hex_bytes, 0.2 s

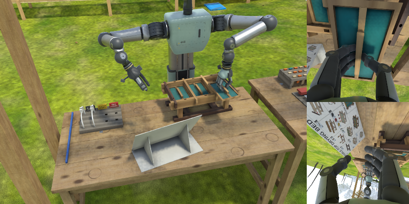R -100 868 1355, 55 81 -19, -9 29 95, 34, tips 0 -27 145, 23 25 147, 0 25 147, -23 25 147. L 422 991 1497, -3 100 -1, 97 3 25, 8, tips 0 15 144, 23 -11 146, 0 -11 147, -23 -11 146. Base. Camera 1251, -3 59 81, 100 6 0

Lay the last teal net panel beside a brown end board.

800800800800800800BB680080080080080080080080080080080080087B7CC85880E7FE7FFFFF800800800800800800800800800800800800800800800
